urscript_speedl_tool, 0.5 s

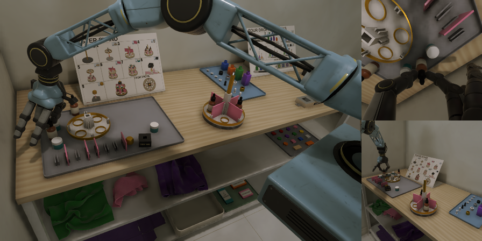R -421 597 725, -19 98 2, -30 -4 -95, 15, tips 0 -20 175, 30 112 167, 0 18 177, -30 112 167. Camera 684, 6 60 80, 99 -10 0

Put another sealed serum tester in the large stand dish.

speedl(in_tool([0.010, -0.013, -0.082, 0.02, 0.00, 0.07]), a=5)
rq_move(255)
set_thumb([0.000, 0.000, 0.000])
set_index([0.000, -0.016, 0.009])
set_middle([0.000, 0.000, 0.000])
set_ring([0.000, -0.020, 0.010])
